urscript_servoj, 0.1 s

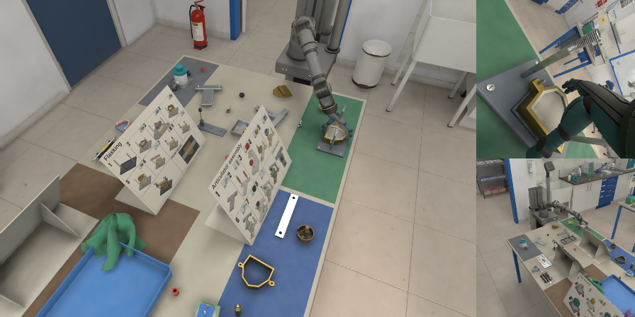R joints -10 62 29 58 6 41 -81, 571 327 31, 24 -2 -97, -4 100 -4, 81, tips 14 -22 97, 18 107 91, 3 106 95. Torso joints 516. Base. Camera 1632 346 1032, -58 -27 -77, -42 91 -1
servoj([-0.1773, 1.0755, 0.5126, 1.0055, 0.1055, 0.7171, -1.4188])
rq_move(0)
set_thumb([0.014, -0.022, 0.097])
set_index([0.018, 0.107, 0.091])
set_middle([0.003, 0.106, 0.095])
set_torso([0.516])
set_base([0.000, 0.000, 0.0000])

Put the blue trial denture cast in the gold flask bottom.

servoj([-0.1750, 1.0609, 0.5135, 1.0108, 0.1063, 0.7251, -1.4137])
set_thumb([0.012, -0.024, 0.095])
set_index([0.018, 0.105, 0.093])
set_middle([0.003, 0.103, 0.097])
set_base([0.000, 0.000, -0.0001])
